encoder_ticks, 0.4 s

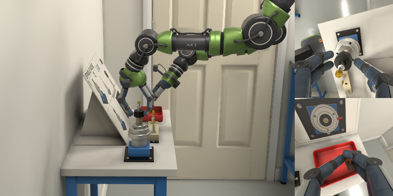R joints 16 -8 87 38 -49 61, 527 -323 88, 52 -37 -77, -37 -91 19, 0, tips 0 -7 145, 12 7 146, -12 10 147. L joints -15 26 63 6 -60 169, 632 69 160, -16 7 -98, 89 -41 -18, 40, tips 0 29 145, 12 -28 147, -12 -28 146. Torso joints 813. Base. Camera 789 1486 626, -13 -95 -28, -99 13 0
2224,1957,3034,2481,1496,2740,0,0,-7,145,12,7,146,-12,10,147,1880,2342,2770,2115,1367,3965,40,0,29,145,12,-28,147,-12,-28,146,813,0,0,2048

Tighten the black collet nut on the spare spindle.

2224,1957,3034,2481,1496,2740,0,0,-3,143,12,5,146,-12,4,145,1880,2341,2771,2117,1367,3960,22,0,19,143,12,-21,145,-12,-22,145,813,0,0,2048
